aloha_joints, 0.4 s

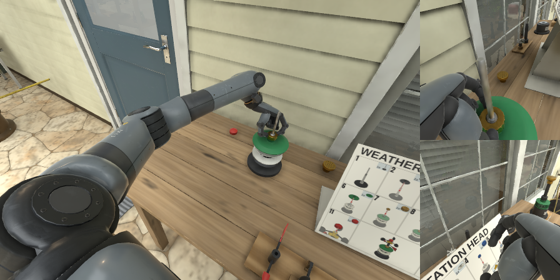R joints 23 68 -13 126 39 -90 115, 595 -324 1082, 46 33 -82, 48 -87 -9, 25, tips 17 18 108, 26 74 109, 6 44 75, -13 40 67. L joints 55 45 -41 66 98 -67 -9, 676 171 913, -32 -34 -88, -80 60 6, 16, tips 17 -24 108, 26 -67 109, 6 -45 64, -14 -43 57. Torso joints 643. Base. Head 36 44. Camera 116 48 1402, 58 42 -69, 58 -81 0
[0.954, 0.784, -0.718, 1.155, 1.705, -1.169, -0.159, 0.17, 0.017, -0.024, 0.108, 0.026, -0.067, 0.109, 0.006, -0.045, 0.064, -0.014, -0.043, 0.057, 0.397, 1.186, -0.225, 2.195, 0.674, -1.563, 1.999, 0.26, 0.017, 0.018, 0.108, 0.026, 0.074, 0.109, 0.006, 0.044, 0.075, -0.013, 0.040, 0.067, 0.643, 0.000, 0.000, 0.000, 0.622, 0.768]

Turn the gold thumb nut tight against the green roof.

[1.180, 0.556, -0.710, 0.623, 1.771, -1.459, -0.642, 0.01, 0.018, -0.031, 0.105, 0.025, -0.057, 0.105, 0.006, -0.045, 0.064, -0.013, -0.042, 0.057, 0.398, 1.185, -0.226, 2.193, 0.674, -1.562, 1.998, 0.26, 0.017, 0.018, 0.108, 0.027, 0.074, 0.109, 0.006, 0.044, 0.075, -0.013, 0.041, 0.066, 0.643, 0.000, 0.000, 0.000, 0.621, 0.768]
